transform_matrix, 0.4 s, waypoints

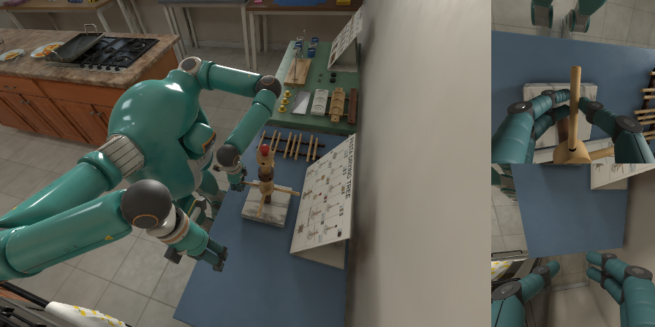R 367 -401 380, 18 1 -98, 98 0 18, 34, tips 0 -26 146, 12 25 146, -12 25 147. L 295 -38 143, -1 24 -97, -2 97 24, 7, tips 0 14 145, 12 -10 145, -12 -10 145. Base. Camera 549 -512 902, -27 58 -77, 95 31 -10
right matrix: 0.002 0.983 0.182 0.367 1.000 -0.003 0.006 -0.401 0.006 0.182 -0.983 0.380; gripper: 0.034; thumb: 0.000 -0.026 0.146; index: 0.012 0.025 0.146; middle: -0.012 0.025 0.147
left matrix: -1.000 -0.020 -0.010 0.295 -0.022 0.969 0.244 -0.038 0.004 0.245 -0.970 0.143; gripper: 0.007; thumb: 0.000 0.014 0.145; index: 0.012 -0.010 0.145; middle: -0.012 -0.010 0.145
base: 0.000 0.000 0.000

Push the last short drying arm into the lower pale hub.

right matrix: 0.002 0.983 0.181 0.368 1.000 -0.003 0.006 -0.401 0.006 0.181 -0.983 0.379; gripper: 0.033; index: 0.012 0.024 0.146; middle: -0.012 0.024 0.147
left matrix: -1.000 -0.021 -0.010 0.301 -0.023 0.969 0.244 -0.038 0.004 0.244 -0.970 0.143; gripper: 0.000; thumb: 0.000 0.002 0.140; index: 0.012 -0.002 0.142; middle: -0.012 -0.001 0.140
